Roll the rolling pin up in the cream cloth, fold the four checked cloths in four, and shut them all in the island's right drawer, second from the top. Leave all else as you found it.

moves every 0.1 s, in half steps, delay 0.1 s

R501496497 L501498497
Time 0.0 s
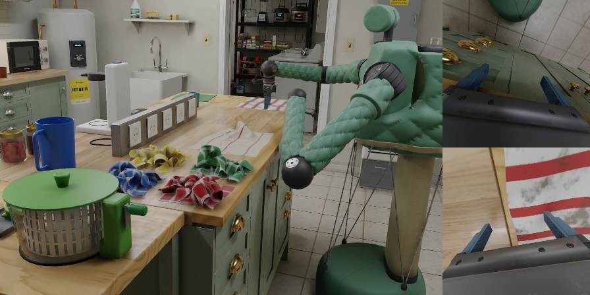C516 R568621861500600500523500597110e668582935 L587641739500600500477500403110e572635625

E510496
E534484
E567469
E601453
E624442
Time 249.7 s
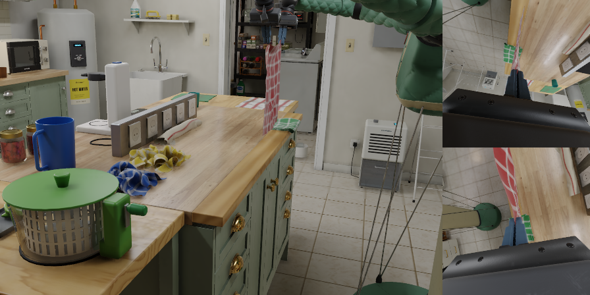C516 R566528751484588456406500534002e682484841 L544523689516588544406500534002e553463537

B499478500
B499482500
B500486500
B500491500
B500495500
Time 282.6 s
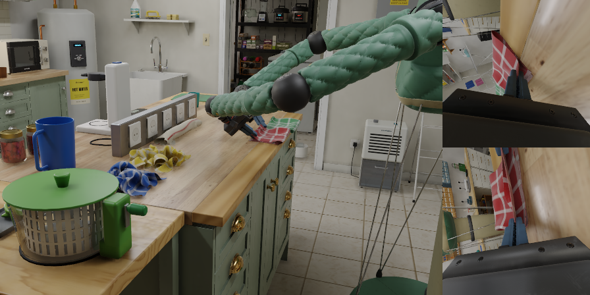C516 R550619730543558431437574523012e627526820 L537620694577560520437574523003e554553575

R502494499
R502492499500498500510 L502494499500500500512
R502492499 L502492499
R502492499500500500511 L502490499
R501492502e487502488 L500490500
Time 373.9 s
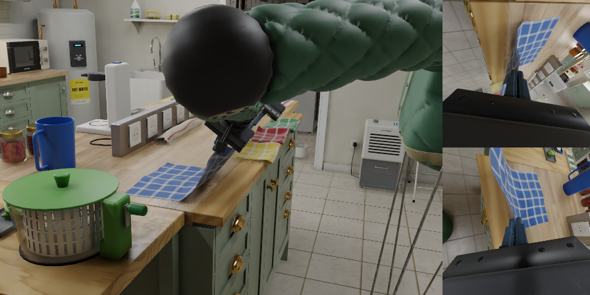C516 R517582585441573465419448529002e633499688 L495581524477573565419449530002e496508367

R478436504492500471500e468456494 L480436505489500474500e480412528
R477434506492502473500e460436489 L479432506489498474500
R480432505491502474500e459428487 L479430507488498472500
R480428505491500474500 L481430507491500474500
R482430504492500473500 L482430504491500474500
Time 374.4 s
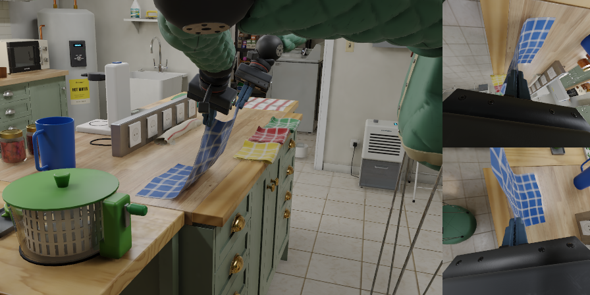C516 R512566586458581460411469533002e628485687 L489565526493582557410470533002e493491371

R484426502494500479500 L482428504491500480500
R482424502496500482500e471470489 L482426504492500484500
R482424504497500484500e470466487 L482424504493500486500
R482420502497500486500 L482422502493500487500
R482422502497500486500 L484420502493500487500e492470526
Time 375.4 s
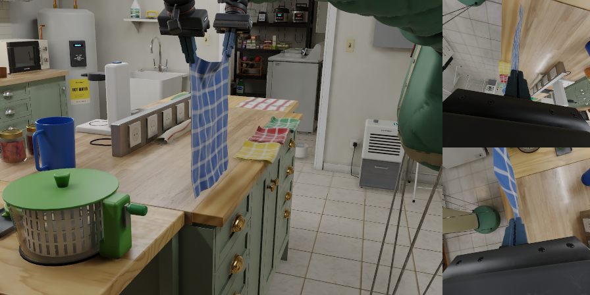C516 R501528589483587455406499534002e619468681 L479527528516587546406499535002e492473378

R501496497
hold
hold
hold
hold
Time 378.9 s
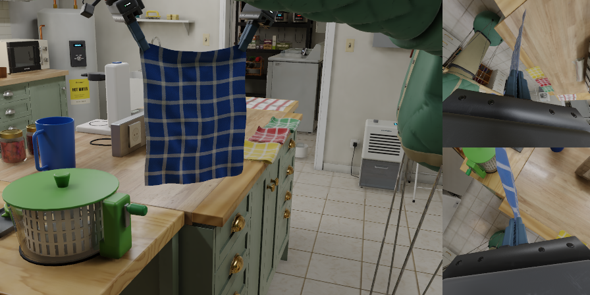C516 R511523558458588481458500591002e607438668 L450522530543588520458500591002e482477405

B497465500
B497457500
B497451500
B496447500
B496446499
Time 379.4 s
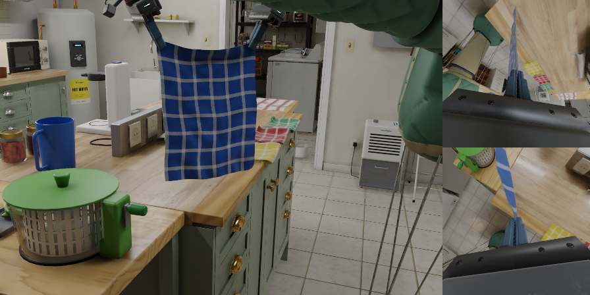C516 R521523581457588480458500591002e617438689 L461521553542588520458500591002e491477426

B496446499
B496451500
B497459500
B498467499
B498476499
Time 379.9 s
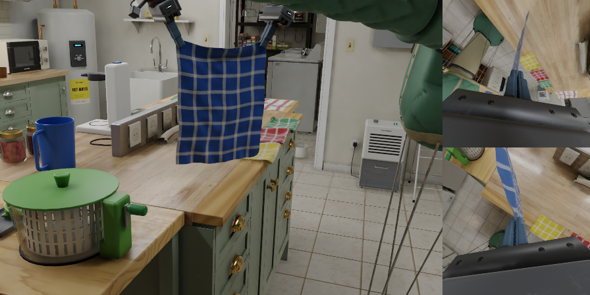C516 R531523603457588480458500591002e626437710 L470521575542588520458500591002e501477448

B499487500
hold
hold
hold
hold
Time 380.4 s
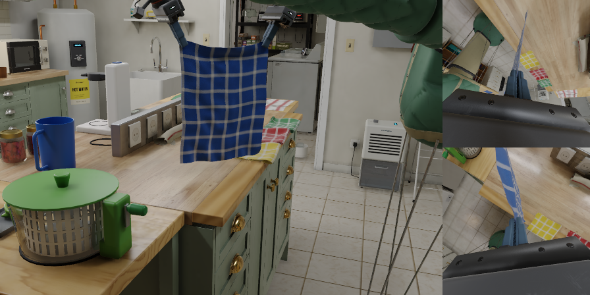C516 R531523604458588480458500591002e627437713 L471522576543588520458500591002e502477451

hold
hold
hold
hold
hold
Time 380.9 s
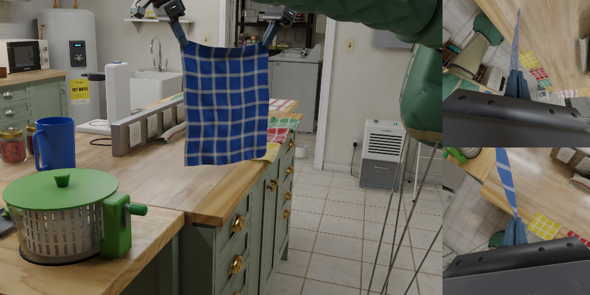C516 R532523606457588480458500591002e627438713 L471521578543588520458500591002e502477451

hold
hold
hold
hold
hold
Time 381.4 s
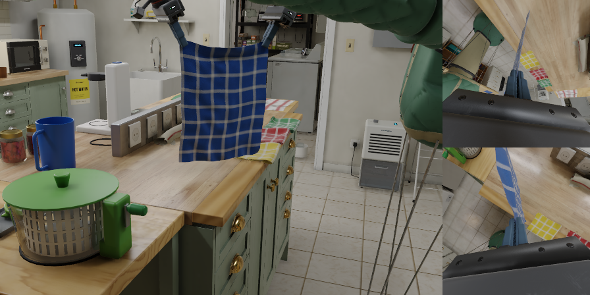C516 R531523605458588480458500591002e627438713 L471522577543588520458500591002e502477451

hold
hold
hold
hold
hold
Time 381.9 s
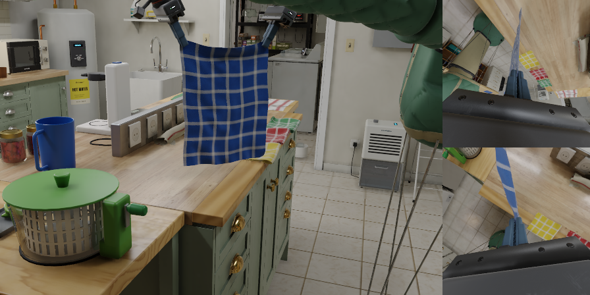C516 R531523605457588480458500591002e627438713 L471522577543588520458500591002e502477451

hold
hold
hold
hold
hold
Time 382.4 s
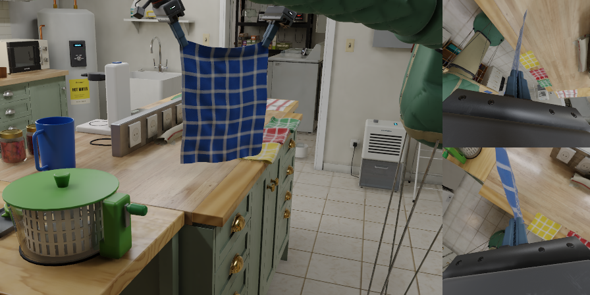C516 R532523605457588480458500591002e627438713 L471522577543588520458500591002e502477451

hold
hold
hold
hold
hold
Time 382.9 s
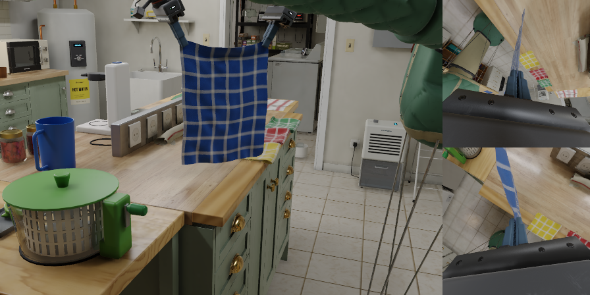C516 R532523605458588480458500591002e627438713 L471522577543588520458500591002e502477451

hold
hold
R488498455500506500500 L492496488500506500500
R473498412500512500500e395462427 L480496480501512502500
R464500392502516499500e382454408 L471498472501516502500
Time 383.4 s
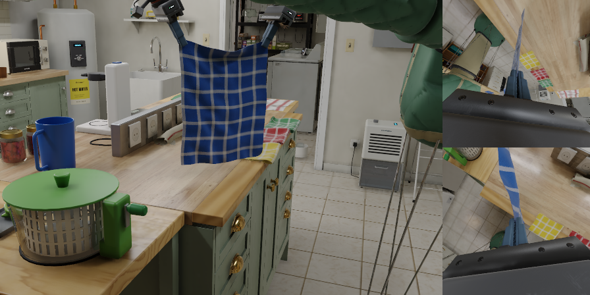C516 R529523597457588482461500592002e617433706 L469521576543588518461500592002e502478451

R465498396500516500500e396464410 L470500470500516500500
R473498406499516498500e408474416 L475500477500516500500
R476496415500516500500e415478416 L479496484499516503500
R479496425500516500500e423486421 L483496489499516503500
R482496432498514501500e431490427 L484494491499516503500
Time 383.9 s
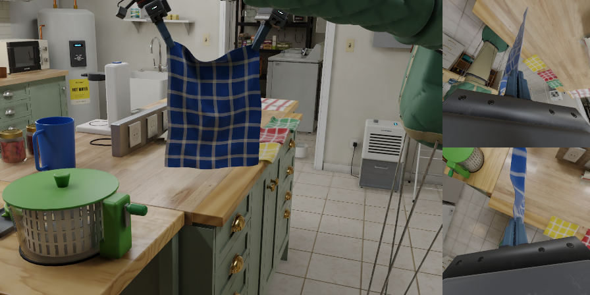C516 R521523574456589488474500597002e599424687 L462522570544589513474500596002e502478453

R483498436498514501500e437494429 L484496491501516502500
R483500440500516500500e442496432 L482498492501516502500
R484500444499516498500e447500434 L481502490501516502500
R484498450499516498500 L484500491499516503500
R489498457500516500500 L487498492498514501500
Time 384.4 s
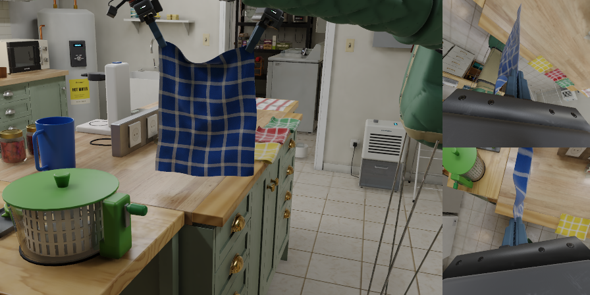C516 R515523557456589495489500599002e584419665 L456522567545589506489499599002e501479456

R493500462500514500500 L489498498498514501500
R492498467500514500500 L489498500501516502500
R493498469500516500500e468504452 L491498499501516502500
R495500474500516500500e473504454 L492500496499516503500
R495500474500516500500e474506458 L490500497499516503500
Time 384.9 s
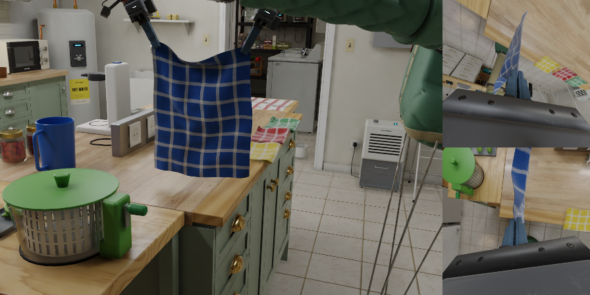C516 R512524548456590501501500600002e578417654 L452523566544590500501499600002e500479460

R499500479500516500500e475508466 L491500499501516502500
R498498484500516500500e476508468 L494500500500516500500
R498500488499514498500e478510474 L496500501500516500500
R500500489499514498500 L496500501499516503500
R502500493500516500500 L496500501499516503500e495500534
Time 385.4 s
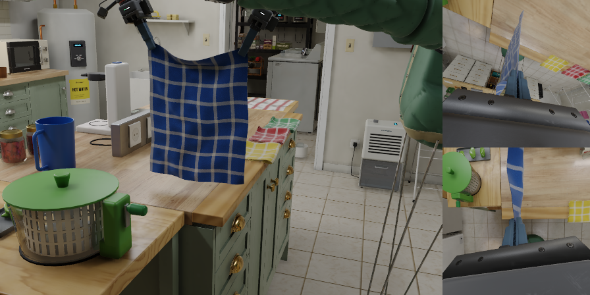C516 R511525543457590507515500599002e575415645 L450524565543590494516499599002e499479464

R502500495500516500500 L498500501501516502500e495492534
R502500495500516500500 L500500500501514502500e496490531
R503500497500516500500 L500500500501514502500e498486530
R504502499499516498500 L500500500501516502500
R505502502499514498500 L501502502499516503500
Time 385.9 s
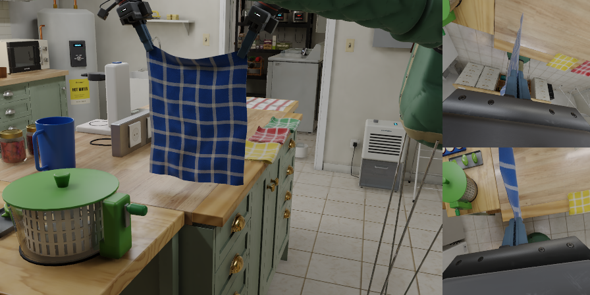C516 R510526542460591513531500595002e573414638 L448525565540591488531499595002e499474467

R506506511498508501500 L505508509
R509512520496504501500 L509512520496504501500
R517522534496502501500 L517520534494500502500
R521528548496500501500e498522541 L521528548494500502500
R525534559494500502500e501524551 L525536559496500501500e491522565
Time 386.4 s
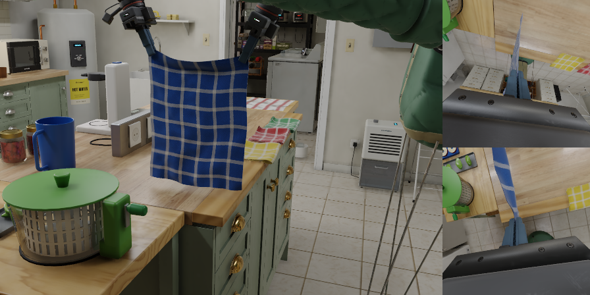C516 R512530547460591513535502594002e573416641 L450529569539591483534503594002e499475471

R527540565494500502500e502528559 L527538565496500501500e491522571
R529544570496500501500e503532563 L529540570494500502500e492526577
R529544570496500501500e506534564 L529542570e492532579
R528542566496500501500e506536564 L528544566496500501500e494532579
R526540561496502501500e505536562 L526540561497500503500e495530574
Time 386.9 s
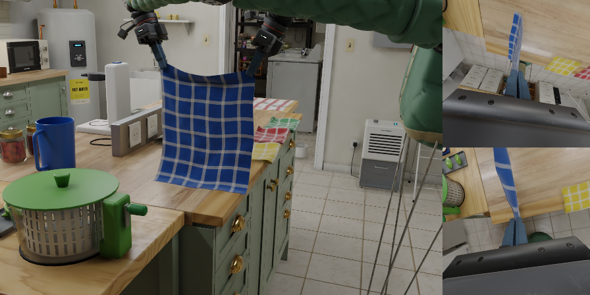C516 R518542564458590509534507594002e577419655 L456540587538590480534507594002e497479485

R523536553496502501500e505534556 L524534555497502503500e498528573
R522534550496500501500e506536553 L522534550496500501500e500530570
R521534548496500501500e508536552 L521534548496500501500
R521532548496500501500e507538550 L521532548497500503500
R519534548e507538550 L521532548497500503500
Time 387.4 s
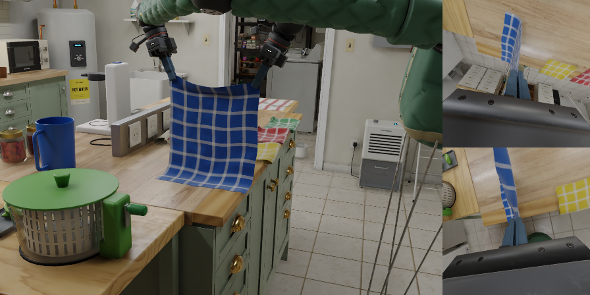C516 R524552578457590506534510593002e580426669 L461551601537590477534510593002e497484498

R521534546496500501500e509540550 L519532546496500501500
R520534544 L520536544
R520532544496500501500e513564567 L520534544496500501500
R518534545e514584582 L520532544
R518534545496500501500e519582576 L520532544497500503500
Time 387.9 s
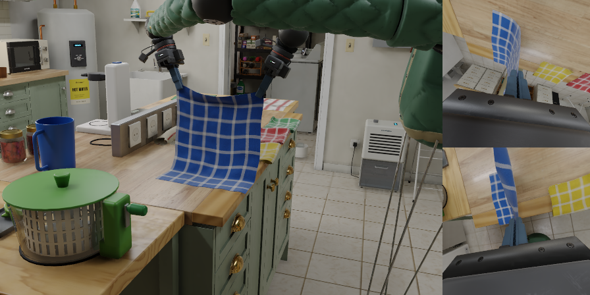C516 R528562592456590503534514593002e586440687 L466561614536590474534514593002e498490514

R519532542e525586576 L519532542
R519532542496502501500e530584572 L519532542496502501500
R519534542496502501500e535580568 L517532541
R519532540497500503500e539584569 L519530542496500501500
R519532540e540578560 L519532540
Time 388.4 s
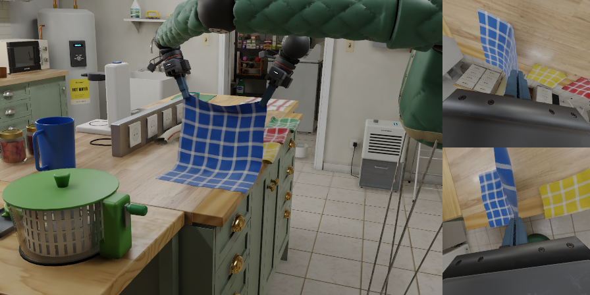C516 R532571603455589500534517592002e593455702 L470569625535589471534517592002e500494524

R517530541498500501500e546574558 L519530542499500503500
R517530541e549576553 L519530540
R519530540e548566546 L519528540
R519532542498500501500e557566548 L519530542498500501500
R517528543e560566544 L517528541
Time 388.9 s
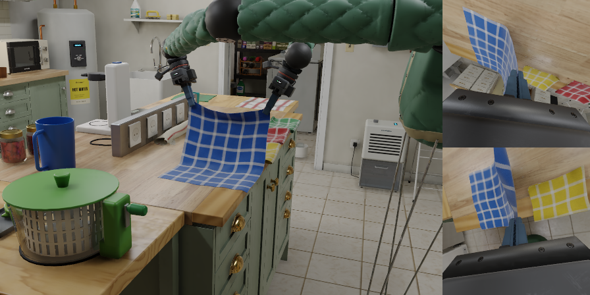C516 R537579615455589499534518592002e605474717 L475578637534589470534518592002e505500537

R517528543e559554541 L519530540
R517528541499500503500 L519530540
R518530538e555546529 L518528538499500503500
R519530540e562554531 L519528540
R519528542498502501500e560542525 L519528540498502501500
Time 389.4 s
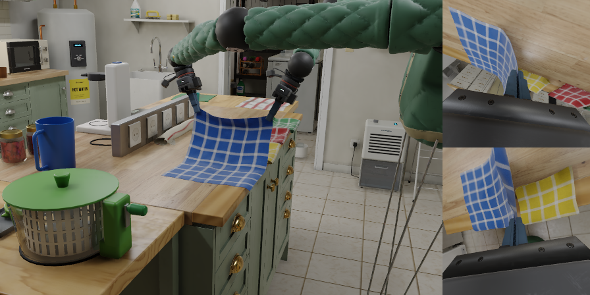C516 R541588626454589498533520592002e621487727 L479587649533589469533520592002e511507551

R516526539e552530520 L520524538498502501500
R510514522e529516511 L514514521
R506504504e508502504
Re497498499
hold
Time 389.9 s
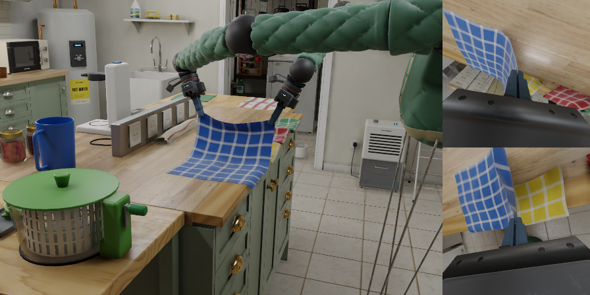C516 R544593634454589497534521592002e631493731 L481591656533589468534521592002e517512560

R501498496
hold
hold
R502496499
R501496497
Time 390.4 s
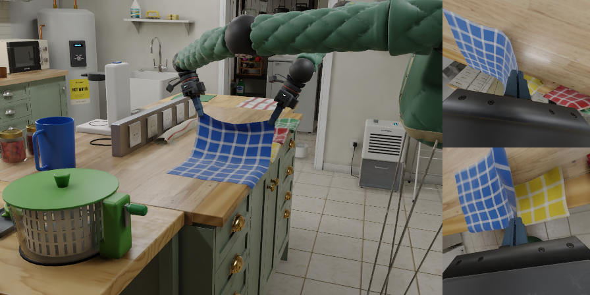C516 R544593634454589497534521592002e632493731 L482592656533589468534521592002e517512561

hold
hold
hold
hold
R496492476506500498500 L498490477506500498500
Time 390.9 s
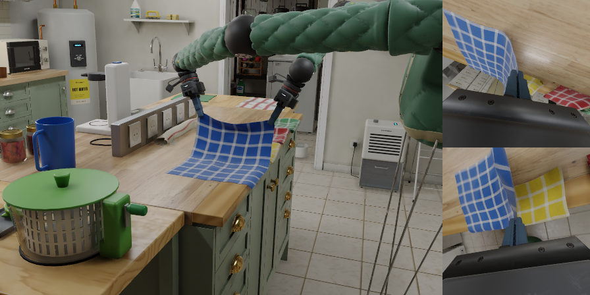C516 R544592633454589497534520592002e632493731 L481591656533589468534521592002e517512561

R490484455511500496500 L490484455511500496500
R485484440513500495500 L482484438513498495500e467502444
R483486440513500495500 L484490438513500493500e476502449
R487490445513500495500 L487488445513500493500e481508452
R490492448513500495500 L490490448513500495500e479510454
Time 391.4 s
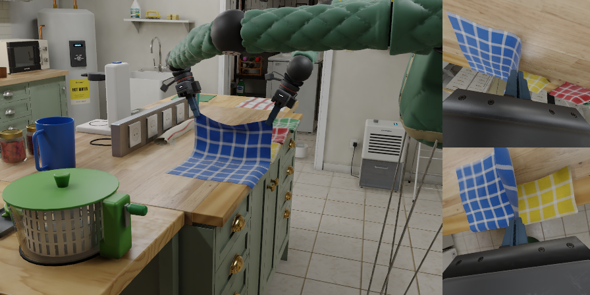C516 R540590622457590506534510593002e614491724 L478589644536590476535510593002e508509544

R489494446513500495500 L490492448513500495500e481514447
R487496445515500495500e410490443 L489494446513500495500e484516448
R487500445517500494500e406490434 L486500443517500494500e484522442
R486504443519500493500e404492426 L485504440521500493500e482526436
R485510441521500493500e406500421 L484510438521500493500e485532440
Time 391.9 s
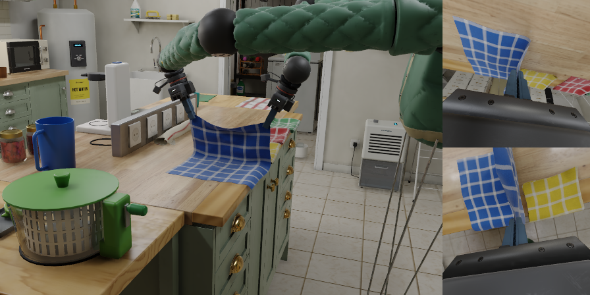C516 R537590609461590518534496594002e590487709 L474589631541591489535496594002e500509524

R485514440521500493500e408504416 L485514440521500493500e490536436
R488518443521500493500e416510413 L488518443521500493500e494540441
R490520448521500493500e424514417 L489520445520500491500e497542444
R490520453521500493500e429514415 L488520449520500491500
R489518457521500493500 L488520455521500493500
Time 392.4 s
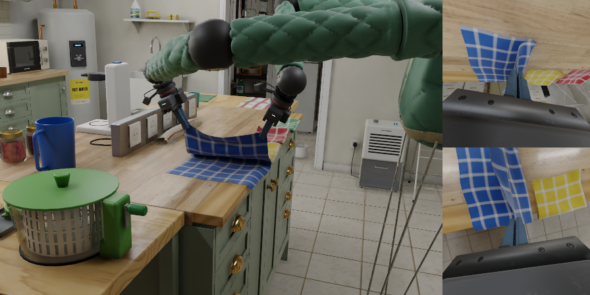C516 R532595593468588536533474591002e563488682 L470594615548587507533475591002e497516498

R491518463517500494500 L490520461520500495500
R492520465512500498500 L491520463518498496500
R493520469508500499500 L490520467516498497500
R492520471508498499500 L494522470516500497500
R492522473510498499500e472520451 L492522473516500497500e507536485
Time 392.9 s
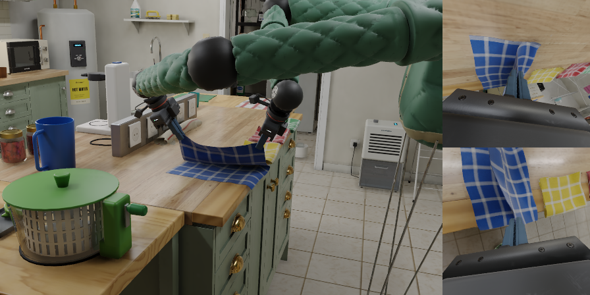C516 R529601584471584546532463587002e553493667 L466601605551583521532459586002e497525484

R493524475511500500500e474520450 L492524473516498497500e507534485
R493522475511500500500e476522456 L493522475516498497500
R494522477510498499500e481524458 L495524474516498497500
R494522479510498499500e480520456 L494522479516498497500
R497524480510498499500 L494526479516498497500
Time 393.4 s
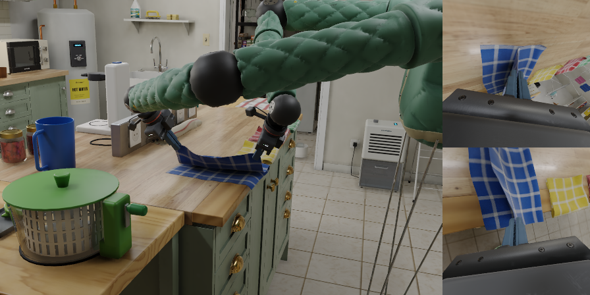C516 R527608577471579554530455584002e546498654 L464608598554578533529446579002e500533474

R493516481508500499500 L494514483516498497500
R498522482508500499500 L498522482516500497500
R497518484508500499500 L497520484512500498500
R497518484506498498500 L496518482510500499500
R497518486506500498500 L497516484508500497500
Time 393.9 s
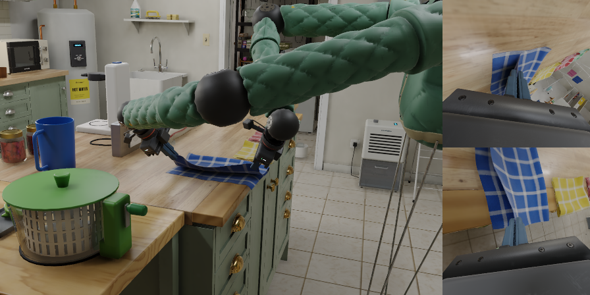C516 R525613573472576559530449581002e543501646 L462613594555572542527437573002e502539470

R499516485506500498500 L497514486508500497500
R497514486506500498500 L499514490508500497500
R498514488506500498500 L500516487508500497500
R499514490506500498500 L499514490508500497500e506522517
R499514492506500498500 L499512492508500497500e506520517
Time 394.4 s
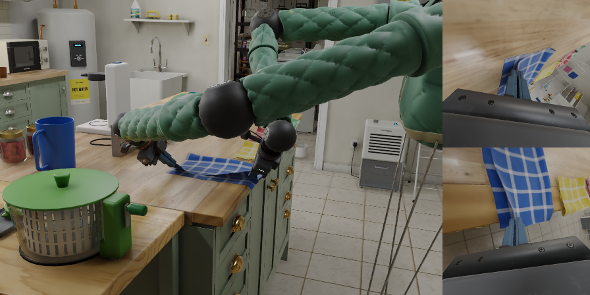C516 R523618569473573562528444578002e541506639 L461618590557567547525431568002e504544467

R501508496 L501504496e503516520
L502500499502500499500e503512520
hold
hold
hold
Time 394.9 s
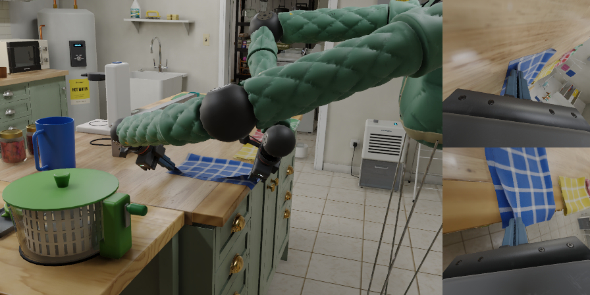C516 R523620568474572564528442577002e541508636 L460620589558565549524429566002e505546466

hold
L503496501
L504496505
hold
R503496503
hold
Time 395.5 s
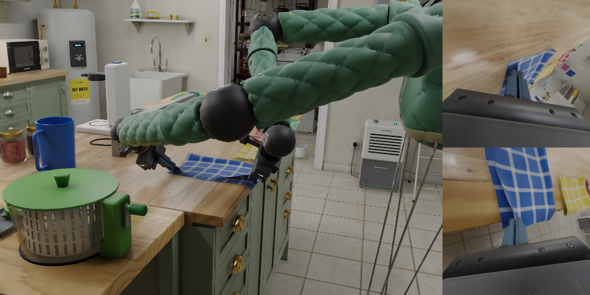C516 R523620568474572564528442577002e540508636 L460620589558565549524429566002e505546467

hold
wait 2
R504502501 L503500501
R504506501 L503504501
R503504501 L504504501
R503500501
